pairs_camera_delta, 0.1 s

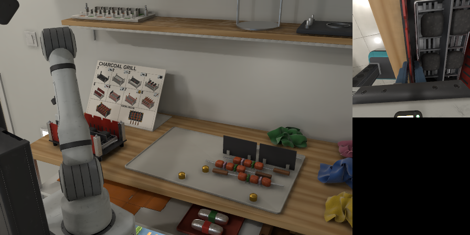R -435 80 1529, 3 91 42, 53 -37 76, 14. Base. Camera 1638, -3 -91 -42

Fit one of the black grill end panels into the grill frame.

position x=+0 y=+0 z=+0 rotation rx=+0.1 ry=+0.0 rz=+0.0 | base forward=+0 left=+0 turn_left=+0.0
